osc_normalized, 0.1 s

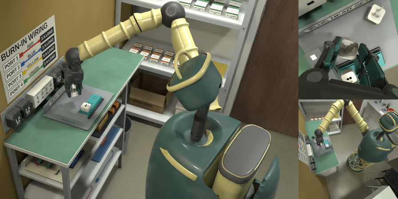R 781 -130 98, 17 -8 -98, -44 -90 -1, 41. Base. Camera -232 854 1203, 39 -67 -63, -82 -56 9

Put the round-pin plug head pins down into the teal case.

[-0.025, -0.036, 0.002, 0.044, 0.079, -0.068, 0.44, 0.000, 0.000, 0.000]
